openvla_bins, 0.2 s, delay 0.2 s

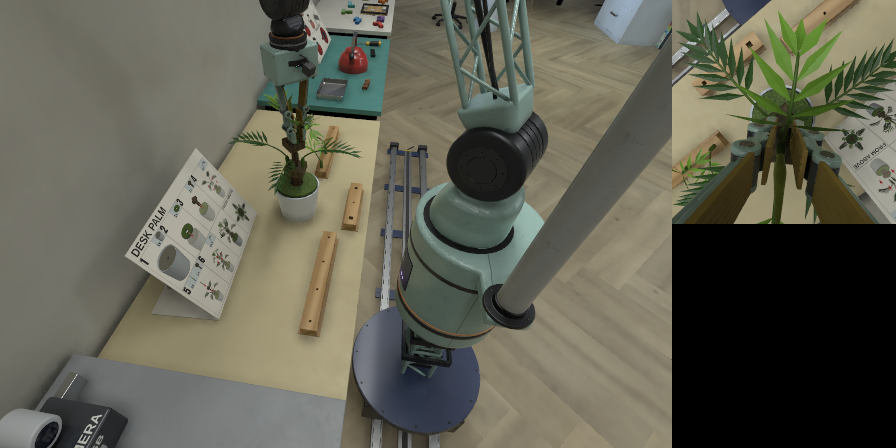R -114 -264 983, 0 70 71, -82 41 -41, 18. Base. Camera 1583, 2 -69 -72

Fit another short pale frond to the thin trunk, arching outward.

128 117 116 128 128 128 26 128 128 128
